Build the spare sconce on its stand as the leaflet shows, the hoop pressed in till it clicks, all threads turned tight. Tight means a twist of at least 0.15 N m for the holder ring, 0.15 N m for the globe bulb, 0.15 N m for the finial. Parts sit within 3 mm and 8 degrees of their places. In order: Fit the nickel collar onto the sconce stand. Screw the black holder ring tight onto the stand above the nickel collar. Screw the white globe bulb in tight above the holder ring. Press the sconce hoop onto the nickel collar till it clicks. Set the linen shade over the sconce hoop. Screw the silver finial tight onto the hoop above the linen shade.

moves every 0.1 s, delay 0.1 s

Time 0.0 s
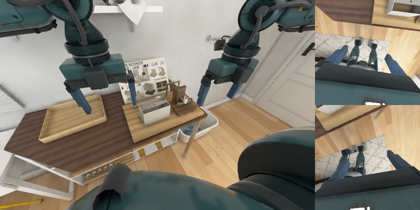C543 R545559318500600500595500531110e608496278 L467553305500600500595500531110e398509274

hold
L493500497
L482500491
L469500484
L458500479
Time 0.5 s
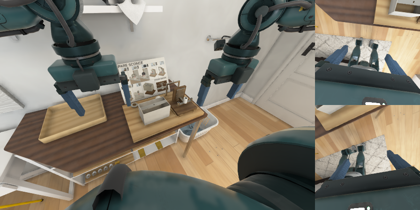C543 R545559318500600499595500531110e608496278 L459553301500600500595500531110e392510269

L451500476e462510461
L449500474e463511456
L449500474e466514453
L449500474
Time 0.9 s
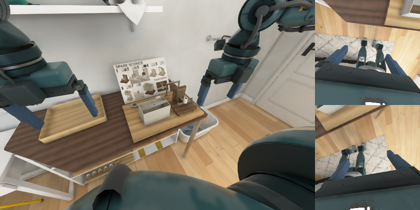C543 R545559318500600500595500531110e608496278 L438553291501600500595499531110e376516251

L449500475
L450500475
L455500477
L461500481
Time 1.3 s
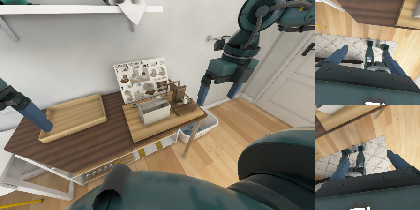C543 R545559318500600500595500531110e608496278 L417553280501600500595499531110e367525230

L471500486
L481499491
L489500495
L495500498
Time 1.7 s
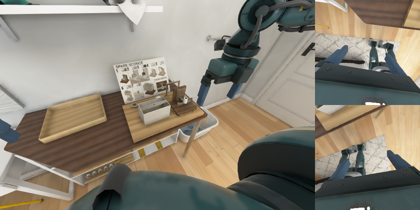C543 R545559318500600500595500531110e608496278 L407553276501600500595499530110e365529221

hold
hold
hold
B505498504
B517493513
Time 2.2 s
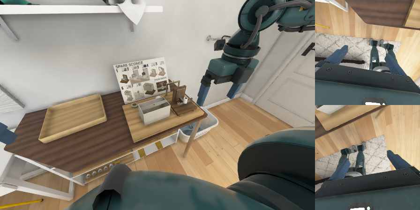C543 R545559318500600500595500531110e608496279 L407553276500600500595500530110e365529221

B532488524
B543484532
B547483535
B543484533
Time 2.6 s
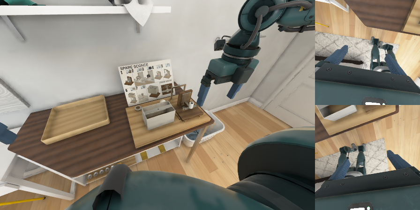C543 R545559318500600500595500531110e607496283 L407553275500600500595500530110e365529221

B532487525
B517493514
hold
hold
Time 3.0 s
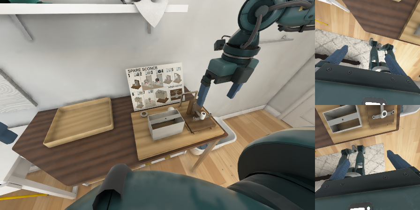C543 R545559318500600499595500531110e608495277 L407553275500600500595500530110e365529220

hold
hold
hold
hold
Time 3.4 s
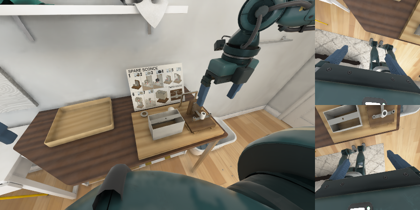C543 R545559318500600499595500531110e608496278 L407553275500600500595500530110e365529220

hold
hold
hold
hold
